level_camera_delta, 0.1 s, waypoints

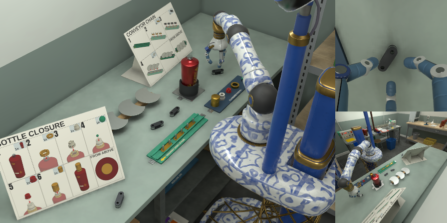R 258 1187 1835, 0 100 -2, -27 2 96, 48, tips 0 -32 147, 28 16 146, -27 16 147. Base. Camera 1253, 0 64 77, 100 0 0

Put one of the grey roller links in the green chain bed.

R500505505501500500501t500499500i501500500m500500500 B500500500
